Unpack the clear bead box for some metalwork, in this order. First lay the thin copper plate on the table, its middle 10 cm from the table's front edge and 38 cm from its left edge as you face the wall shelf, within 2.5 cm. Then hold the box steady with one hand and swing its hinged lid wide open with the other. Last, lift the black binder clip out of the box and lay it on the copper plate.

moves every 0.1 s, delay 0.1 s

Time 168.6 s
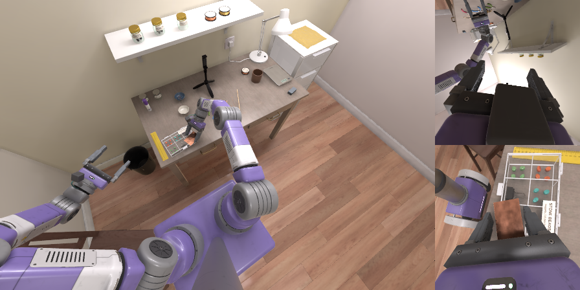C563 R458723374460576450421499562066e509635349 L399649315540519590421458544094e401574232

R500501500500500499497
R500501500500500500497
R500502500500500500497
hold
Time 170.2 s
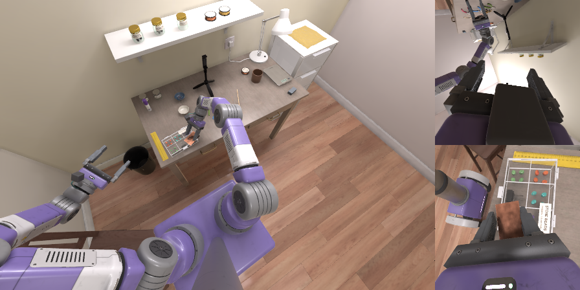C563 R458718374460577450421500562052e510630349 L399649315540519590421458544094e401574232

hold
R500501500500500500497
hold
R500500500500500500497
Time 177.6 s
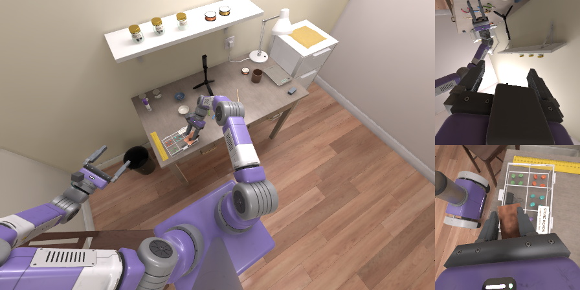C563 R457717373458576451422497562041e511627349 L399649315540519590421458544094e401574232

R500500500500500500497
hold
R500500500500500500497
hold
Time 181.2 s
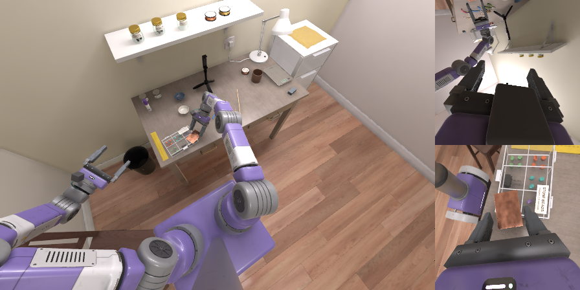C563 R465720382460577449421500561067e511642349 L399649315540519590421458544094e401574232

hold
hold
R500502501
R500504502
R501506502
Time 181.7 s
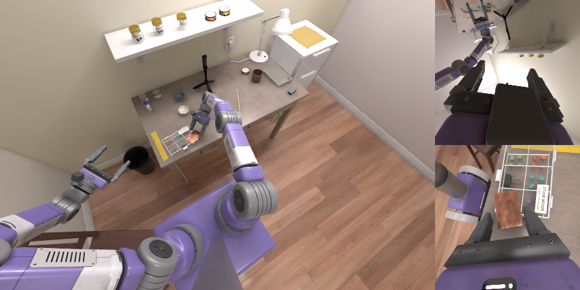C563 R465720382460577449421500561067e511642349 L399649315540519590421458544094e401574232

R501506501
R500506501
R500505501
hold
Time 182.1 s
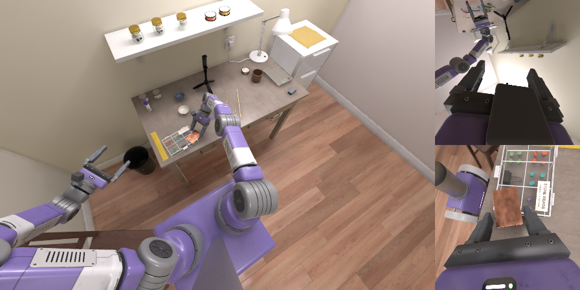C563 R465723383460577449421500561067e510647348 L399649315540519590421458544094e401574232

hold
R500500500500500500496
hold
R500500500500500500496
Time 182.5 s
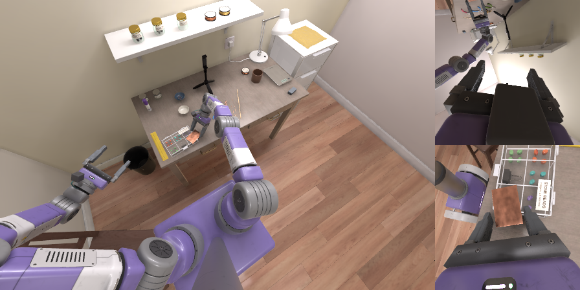C563 R465724383460577449421500561067e510649347 L399649315540519590421458544094e401574232

R500499500500500500496
hold
R499500500500500500496
hold
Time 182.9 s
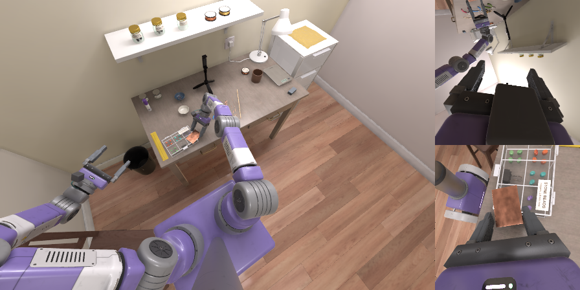C563 R465723383460577449421500561063e510648348 L399649315540519590421458544094e401574232

hold
R500500500500500500496
hold
R500500500500500500496
hold
R500500500500500500505
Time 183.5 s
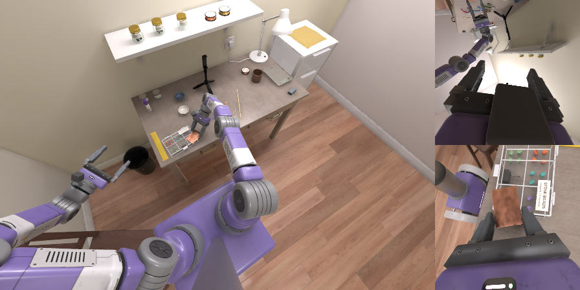C563 R465723383461577449421500561058e510649347 L399649315540519590421458544094e401574232

hold
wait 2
R500495500
R500490500
R500488500
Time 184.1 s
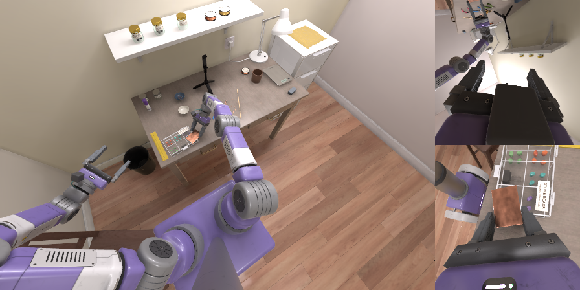C563 R465722383461577449421500561058e510648348 L399649315540519590421458544094e401574232

R500489500
R500493500
hold
hold
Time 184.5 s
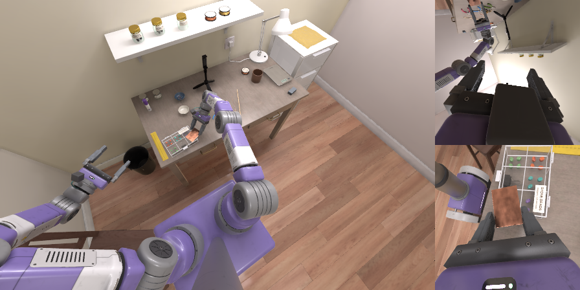C563 R465718383461577449421500561058e511642349 L399649315540519590421458544094e401574232

hold
R502500501500504500500 L504505502501500502460
R505501502500509500500 L508512503502499505460
R507501503500513500500 L513518505502499508460
R507501503500515499500 L517522507503499510500
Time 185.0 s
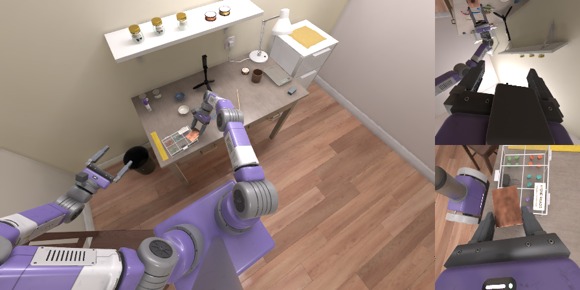C563 R466719383457577452425500566058e513638350 L401651316539519590422454543094e400575233

R508501504500517499500 L519526508504498511500
R509502504500517499500 L519528508504498511460
R509502504500517500500 L520528508503499512460
R509502504500518500500 L521527509503499513460
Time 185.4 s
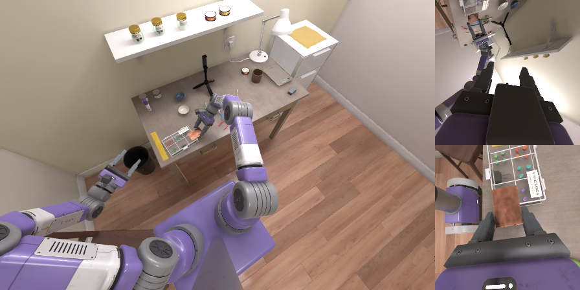C563 R469720385448577464443501582058e521628351 L409662319533520592429440538051e395580239

R509501504500518500500 L520527509504498512463
R510502504500517499500 L520527508504498512500
R510502504500517499500 L520528508504498512500
R510502504500517499500 L520528509504499513500
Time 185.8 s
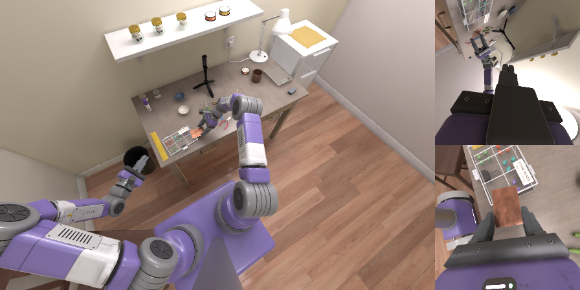C563 R473720387441578479467501595058e528621350 L417674323527521594441427533000e390591248

R510501504500517500500 L520527508504499513500
R510502505500517500500 L520527508504498512500
R510502505500517500500 L520527508504498512500
R510502505500517500500 L520527509504498512500
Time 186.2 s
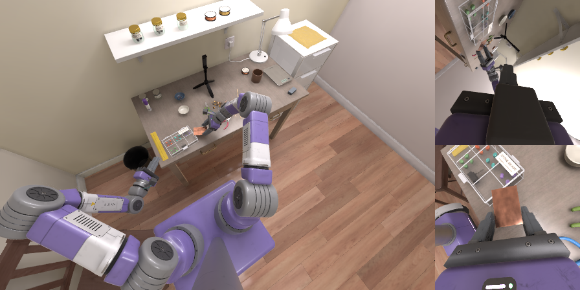C563 R478721389438578495493501600058e535617349 L426686327521519596455415527000e387606260

R511501504500517499500 L520527509504499512500
R511501504500517499500 L520527508504499512500
R511502504501517499500 L520527508504498512500
R511503504501517500500 L521527508503498512500
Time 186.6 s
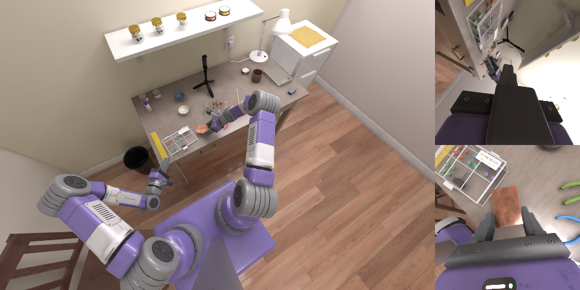C563 R482722390439579511519501598058e542615348 L435698330516517597471407521000e390623272

R511502504500517500500 L521527508503498512500
R511504504500516500500 L520527508504498512500
R507512502500511500500 L519525508504499511500
R504520501500506500500 L517522507503499510500
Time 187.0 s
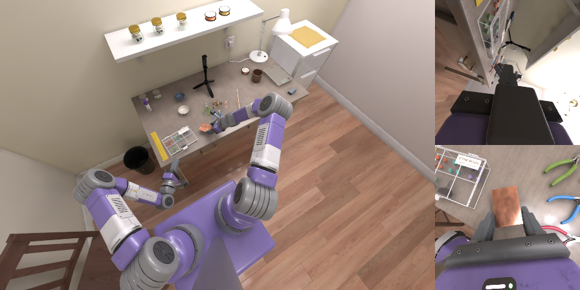C563 R487723392445579527544500590058e554618346 L444710334510513599488402515000e397640281

R501519501 L513517505502499508500
R500514500500501500515 L509513503502499506500
R500507500 L505506502
hold
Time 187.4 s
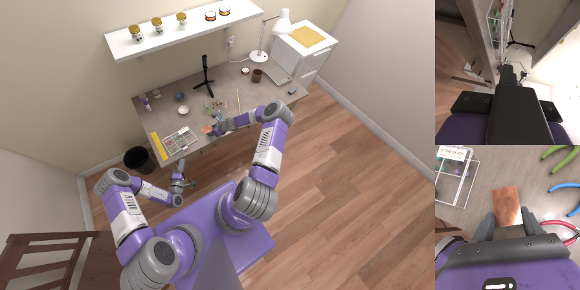C563 R488731392447579530549500587058e558627346 L450718336507510599500401510000e403651285

L500500500
hold
hold
hold
hold
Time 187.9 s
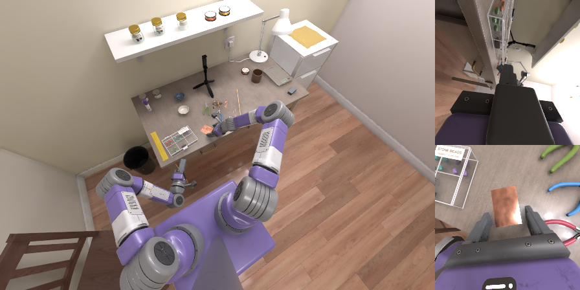C563 R488731393447579530549500587072e558628346 L450719337507510599501401510000e404651285

R499490498 L500502503
R498478498500500500496 L500505506
R495468496500501499500 L501506508
R488467490499503499500 L501507510
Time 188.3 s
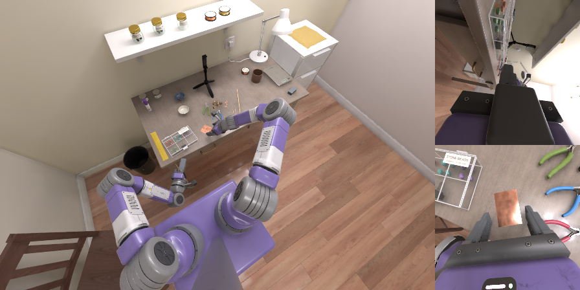C563 R488725392447579530549500587073e558623345 L451720338507510599501401510000e404652286

R477479481498507498500 L500509513
R469493472497510497500 L501511514
R464500468497512497496 L502512515
R463501468498512497500 L501511517
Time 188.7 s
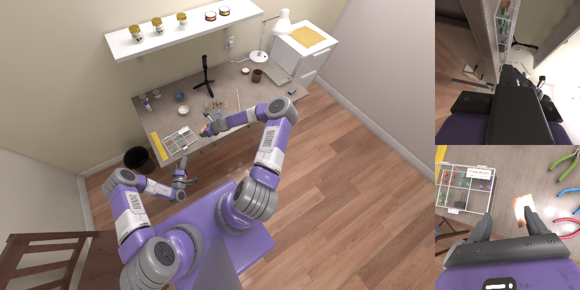C563 R477717383453582533559501581064e559620344 L451724344507510599500401510000e407654287

R462502468498512497496 L501510517
R463503468497512497500 L501508515
R464503468497512497496 L501506514
R467502469498512497500 L501504512
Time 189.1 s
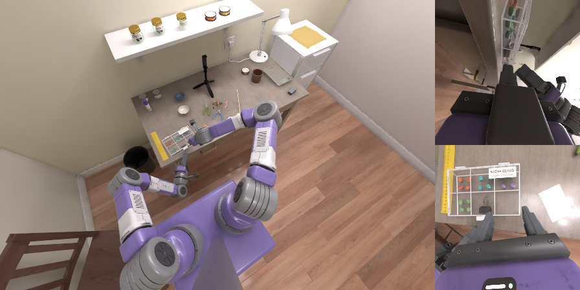C563 R461718368464585537573501568056e550631348 L452728351507510599500400510000e410657288

R473502474498509497496 L500503509
R481502482499506498500 L500502507
R490501491499504499496
L501500501
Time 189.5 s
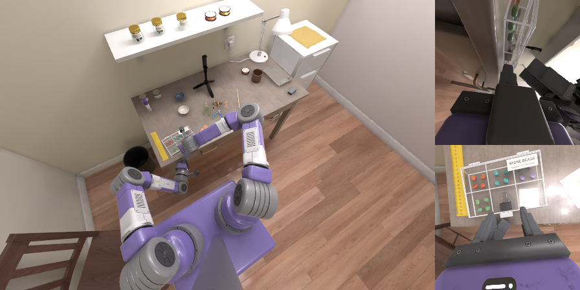C563 R450719358471587540581500559048e534636351 L452729355507510599500401510000e412658289

hold
hold
hold
R499508502500499500497 L501501505498500500500
R497514504 L501502509
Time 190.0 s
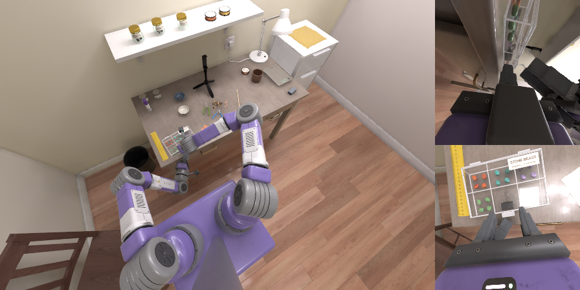C563 R450719359472587539581500558045e533637351 L452730355507511599500401511000e412658289

R497514504 L501501509498500501500
R497510503 L500501507498500501500
R499505501
L500500501
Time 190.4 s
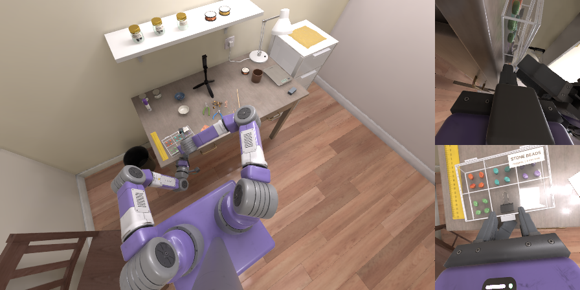C563 R449725360471587539581500559046e531640351 L452730359507513599501401513000e413657290

hold
R500502500500500500496
hold
R500501500500500500496
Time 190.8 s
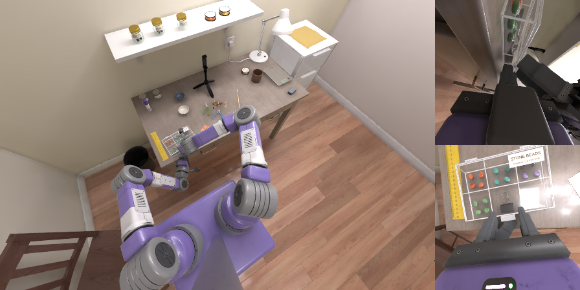C563 R449725360471587540581500559045e531640351 L452730359507514599501401513000e413657290

hold
R500501500499500500496
hold
R501501500500500500496
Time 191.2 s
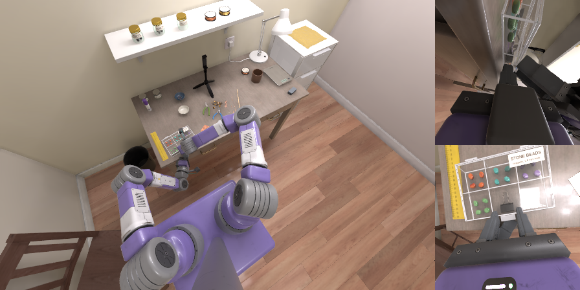C563 R449725360471587539581500559037e531640351 L452730359507514599501401513000e413657290

hold
R500501500500500500496
hold
R500501500500500500496
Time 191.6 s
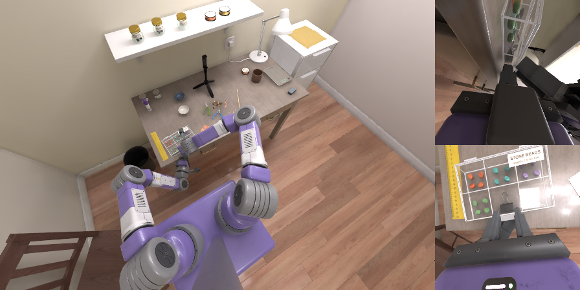C563 R449725360471587539581500559031e531640351 L452730359507514599501401513000e413657290

hold
R500501500500500500496
L499501501
R501500499499500500505 L498501503
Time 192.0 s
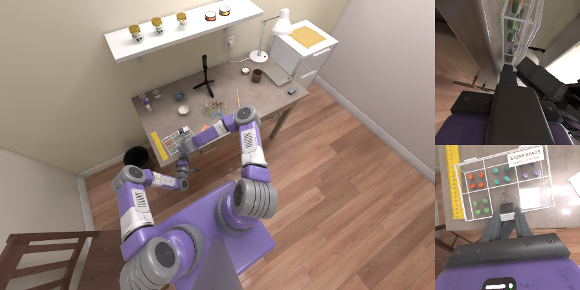C563 R449725360471587539581500559031e532640351 L452730359507514599501401513000e413657290

R502499498498500499500 L498501503
R501498497497500498500 L498501503
R501496497496500497500 L496502503
R501495496496500497500 L496503504
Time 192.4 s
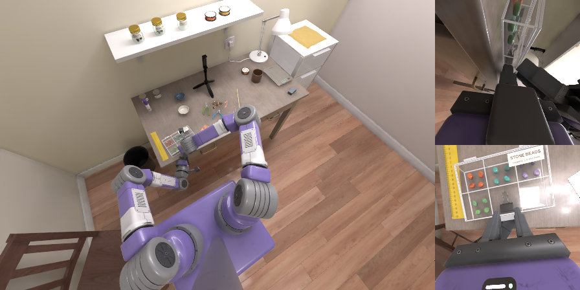C563 R449724360472588538581500559031e531640351 L452730359508513599501401513000e413657290

R501494496496500498500 L496504504499499500500
R502493495497500498500
L495502504
hold
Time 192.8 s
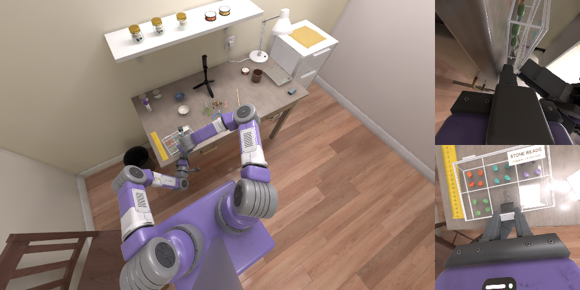C563 R449723360475590536581500559031e531638351 L452730359508513599501401513000e413657290

hold
hold
R500501497502500501490 L497501501
R499504498504500503500 L498499499
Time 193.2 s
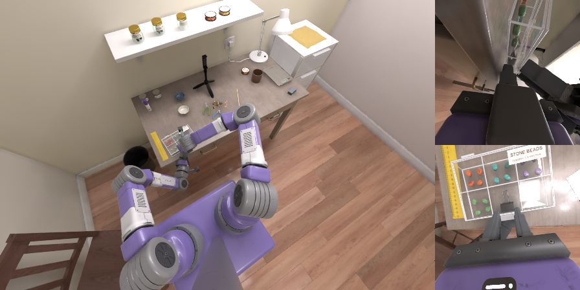C563 R449723360474590536581500559030e531638351 L452730360508513599501401513000e413657290

R502502497501500502500 L498498503
R504498495498500499500 L495500508
R504494493496500497500e501496500 L493502509
R504491490495499497500e501493500 L490504509
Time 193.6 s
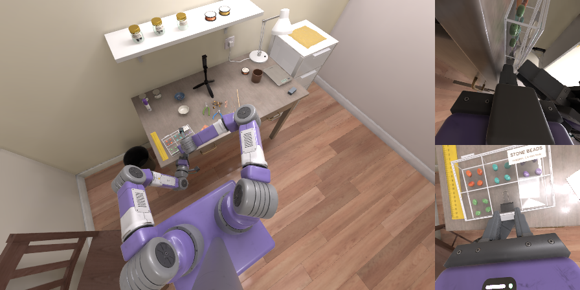C563 R449724360473588539581499558030e531639351 L452730360508513599501401513000e413657290

R504490490 L490504509
R504498492 L494503507
R501505497496500497500 L496502503
R499511501 L499500500
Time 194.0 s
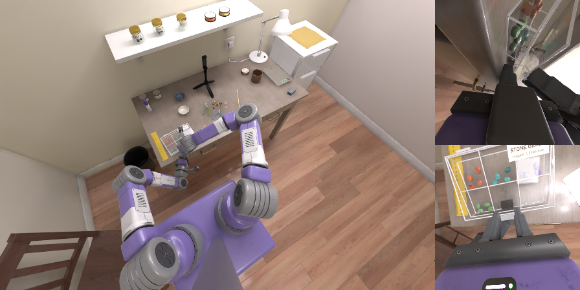C563 R450721359473589537581500559030e532637352 L451732361508514599501401514000e413658291

R500510500 L499500499
hold
hold
L498500501
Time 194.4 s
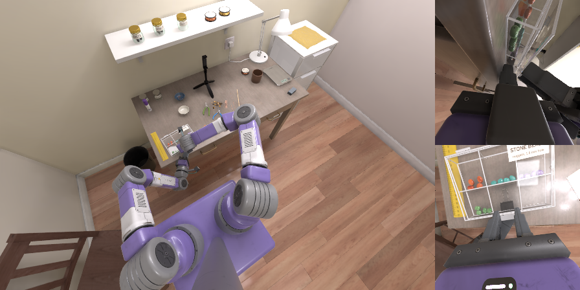C563 R449723360475590535581500559030e531638351 L452731360508514599501401514000e413658290

R501501499499500499504
R501500499497500498500 L499499500
R500499500494500496500 L500499499
R500498500492500494500 L500499499
